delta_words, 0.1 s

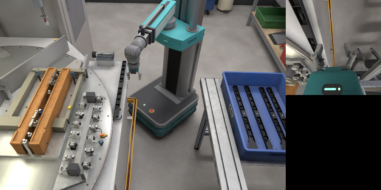R -52 962 1078, 1 100 0, 100 -1 -5, 54. Camera 1930, 0 72 70, 100 0 0

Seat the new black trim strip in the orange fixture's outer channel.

R left 52 away 10 tipleft 1
